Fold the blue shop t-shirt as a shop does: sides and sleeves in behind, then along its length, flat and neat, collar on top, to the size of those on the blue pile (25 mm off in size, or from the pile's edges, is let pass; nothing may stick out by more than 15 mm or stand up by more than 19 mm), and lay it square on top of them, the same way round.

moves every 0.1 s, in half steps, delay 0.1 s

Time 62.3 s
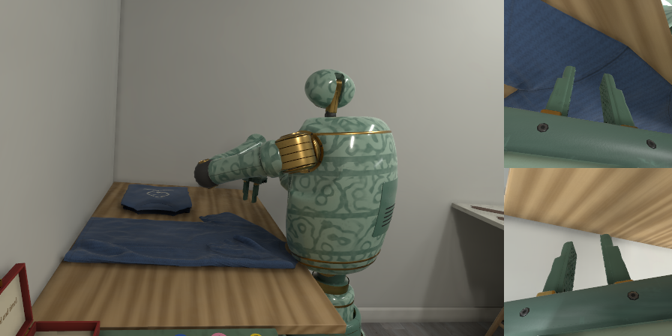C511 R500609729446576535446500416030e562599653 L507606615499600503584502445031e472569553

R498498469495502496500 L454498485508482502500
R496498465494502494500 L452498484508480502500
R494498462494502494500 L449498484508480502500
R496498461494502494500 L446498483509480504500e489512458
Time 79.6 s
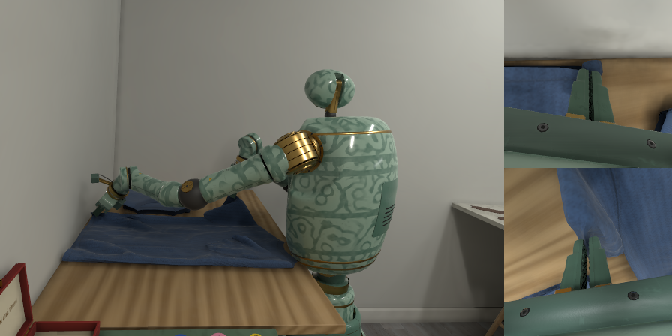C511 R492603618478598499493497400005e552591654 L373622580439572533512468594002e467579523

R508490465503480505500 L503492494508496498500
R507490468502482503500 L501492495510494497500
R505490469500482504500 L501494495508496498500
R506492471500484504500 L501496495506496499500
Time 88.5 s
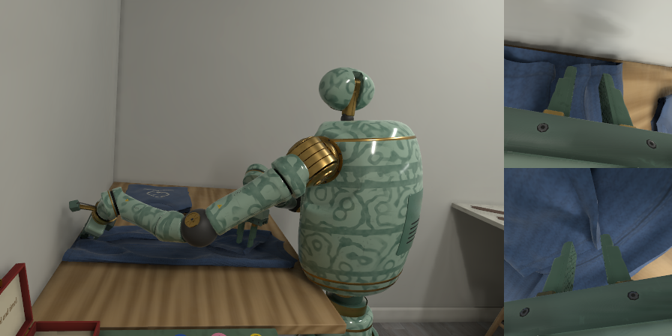C511 R507620544492600499587506452030e551594598 L383621536442563551505440580028e479585474

R501468506499500505500 L515482475
R503464512497500511504 L519476473500500500506
R502464524498500513500 L525472472
R501466537498500513500 L528470472
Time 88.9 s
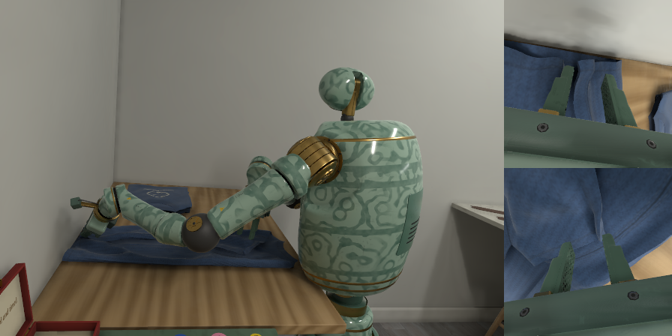C511 R507615545488599498587509452034e549592601 L385618531441563551505440580034e481586467

R499472549498500513500 L528470477
R496478558498500513500 L527472482
R495484556498500513500 L524476486
R497488546498500513500e525506539 L520482491
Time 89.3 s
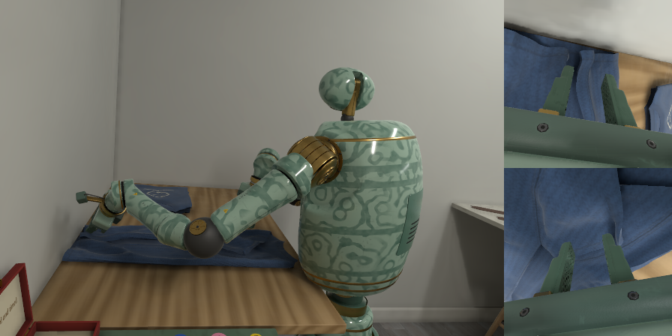C511 R507608555479598496586517452034e552592610 L391612526441563551505440580034e483585458

R497494527 L512490493
R499498510
hold
hold
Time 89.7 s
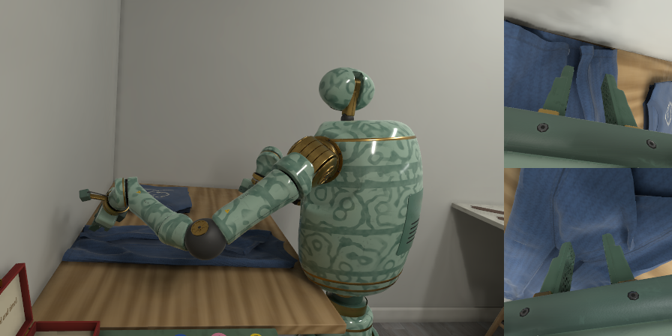C511 R506607561473596495585521451034e555592616 L394609525442563551505440580034e485584455

L501498502
B497497504
B492491512
B487485520
B483480527
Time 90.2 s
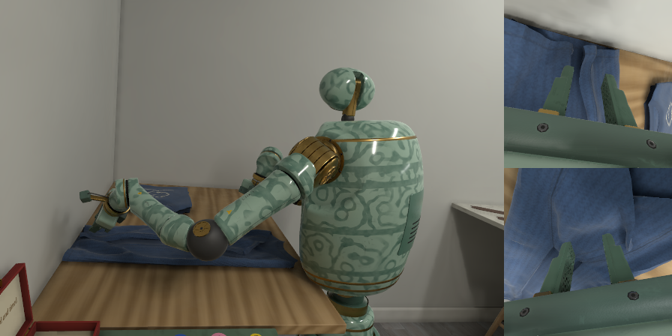C511 R507607561474596495586521453034e556592616 L396610522441563550503440580034e488584454

B479475533
B475470540
B471465546
B468461551
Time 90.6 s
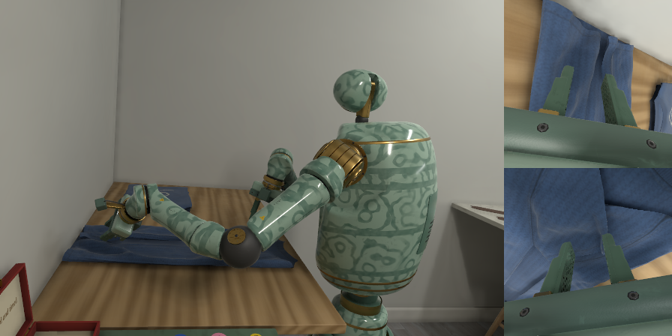C511 R515607557474596492589521460034e560592616 L407610510437563545497440580034e508584448

B466458555
B464455559
B462453561
B461452563
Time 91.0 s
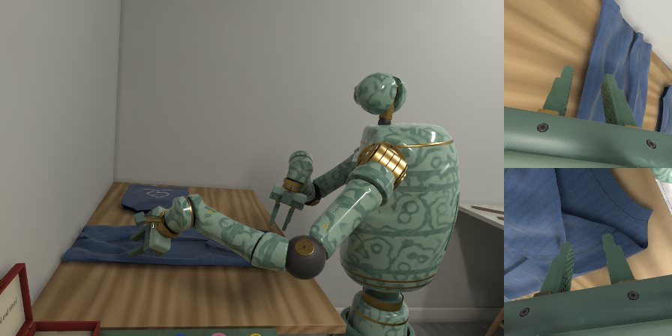C511 R535607552476596488595521476034e568592618 L437609487430563533483440578034e543584444

B461452563
B462452563
B463453561
B464455559
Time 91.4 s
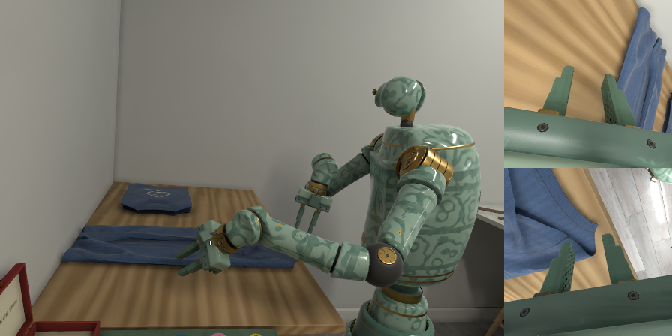C511 R556607551478596484598521495034e576592622 L472609468425563519468440573034e585584446

B465458555
B468461551
B471465546
B475470540
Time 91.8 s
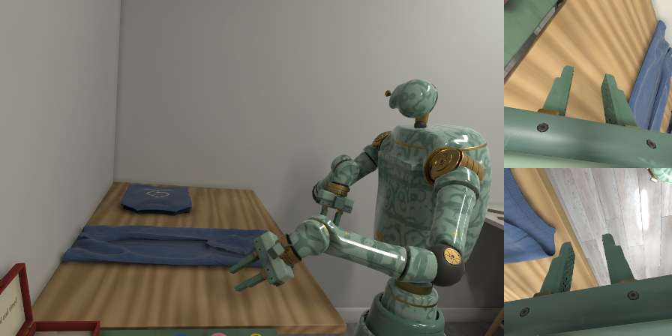C511 R572607553481596480597521509034e582592626 L502609459423563508458440568034e620584455

R500500500 B479475534
B483480527
B487485520
B492491512
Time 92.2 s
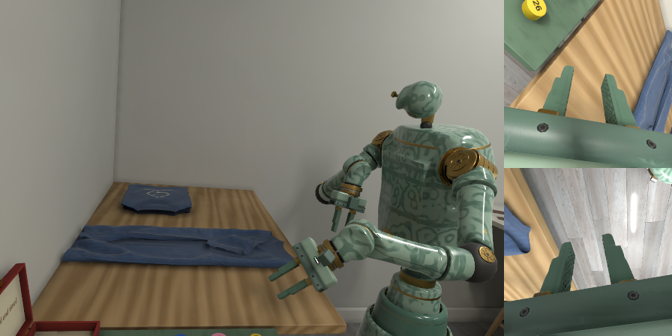C511 R586607556484596478595521521034e585592630 L528609454422563498450440562034e642584463

hold
hold
hold
hold
